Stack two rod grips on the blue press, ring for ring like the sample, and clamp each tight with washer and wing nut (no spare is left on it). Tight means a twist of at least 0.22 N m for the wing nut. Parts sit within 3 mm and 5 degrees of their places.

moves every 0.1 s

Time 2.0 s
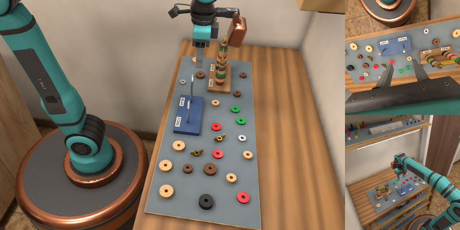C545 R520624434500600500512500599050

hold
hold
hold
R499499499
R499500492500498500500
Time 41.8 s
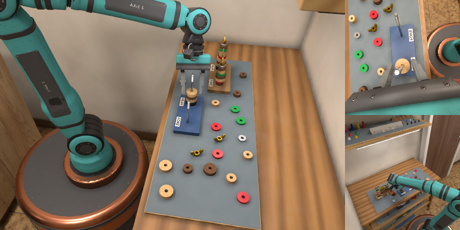C545 R516658436498590457400500504048

R499490500
R499479500501501500500
R500463500503502500500
R500451498506504499500
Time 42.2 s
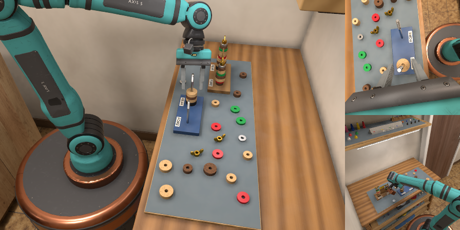C545 R516652436498591459400500505048

R503442494509507499500
R507440489511509499497
R516452478512510499507
R524471468513511498500
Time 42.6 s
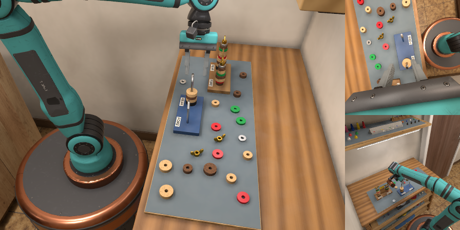C545 R519635432496595470401500513045

R529499460513511498500
R530522458514512497500
R529538459514512497500
R528546461513512496500
